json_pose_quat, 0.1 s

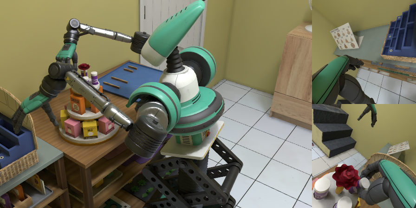R 541 81 1052, -20 9 -98, -15 98 12, 20, tips 15 31 124, 24 65 125, 7 66 125, -10 43 56, -22 42 51. L 360 491 1088, -1 0 -100, -81 -59 1, 96, tips 15 12 123, 21 -106 124, 4 -106 125, -13 -107 122, -28 -104 102. Base. Camera -412 1175 1753, 38 -77 -52, -89 -45 2
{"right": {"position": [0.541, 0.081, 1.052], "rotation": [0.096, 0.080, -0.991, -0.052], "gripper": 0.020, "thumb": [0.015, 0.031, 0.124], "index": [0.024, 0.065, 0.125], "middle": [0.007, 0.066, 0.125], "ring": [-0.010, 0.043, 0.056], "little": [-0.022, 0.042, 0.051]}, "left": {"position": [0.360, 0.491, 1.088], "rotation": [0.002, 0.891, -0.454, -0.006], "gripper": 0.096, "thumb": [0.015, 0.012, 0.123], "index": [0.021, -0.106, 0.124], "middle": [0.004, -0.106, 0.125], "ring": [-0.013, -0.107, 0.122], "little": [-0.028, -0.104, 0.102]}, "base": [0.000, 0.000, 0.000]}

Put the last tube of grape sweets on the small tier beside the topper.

{"right": {"position": [0.536, 0.080, 1.047], "rotation": [0.053, 0.082, -0.994, -0.055], "gripper": 0.005, "thumb": [0.017, 0.052, 0.116], "index": [0.022, 0.055, 0.121], "middle": [0.006, 0.054, 0.120], "little": [-0.021, 0.041, 0.051]}, "left": {"position": [0.360, 0.490, 1.088]}}
